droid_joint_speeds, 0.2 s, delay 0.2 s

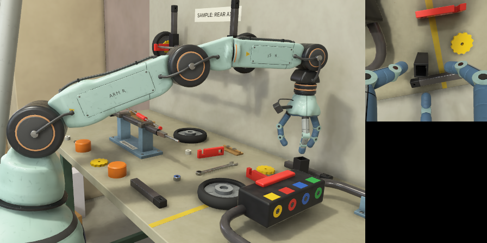R joints 23 52 30 4 88 -69, 610 -256 117, 0 -1 -100, 69 72 0, 66, tips 0 -41 146, 35 21 147, -35 20 147. Torso joints 157. Base. Camera -224 -795 422, 58 77 -25, 80 -60 2

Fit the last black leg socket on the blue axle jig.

[0.00, 0.05, -0.09, 0.00, 0.04, 0.00, 0.53, 0.000, 0.000, 0.000, 0.000, 0.000, 0.000, 0.000, 0.000, 0.000, 0.000, 0.005, -0.006, 0.00]
